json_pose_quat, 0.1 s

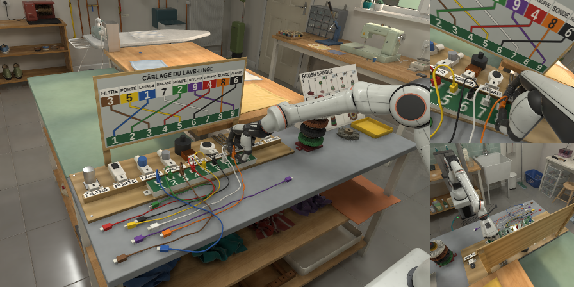R 804 132 35, 8 21 -98, 99 -14 5, 2, tips 21 50 153, 26 81 157, 9 64 89, -14 61 79, -31 59 72. Base. Camera -19 811 727, 70 -50 -51, -55 -83 6
{"arm": {"position": [0.804, 0.132, 0.035], "rotation": [0.052, -0.747, -0.655, -0.098], "gripper": 0.002, "thumb": [0.021, 0.050, 0.153], "index": [0.026, 0.081, 0.157], "middle": [0.009, 0.064, 0.089], "ring": [-0.014, 0.061, 0.079], "little": [-0.031, 0.059, 0.072]}, "base": [0.000, 0.000, 0.000]}

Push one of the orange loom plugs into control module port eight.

{"arm": {"position": [0.804, 0.132, 0.034], "rotation": [0.056, -0.748, -0.655, -0.092], "gripper": 0.000, "thumb": [0.020, 0.050, 0.153], "index": [0.026, 0.080, 0.157], "ring": [-0.015, 0.062, 0.078], "little": [-0.031, 0.059, 0.073]}}
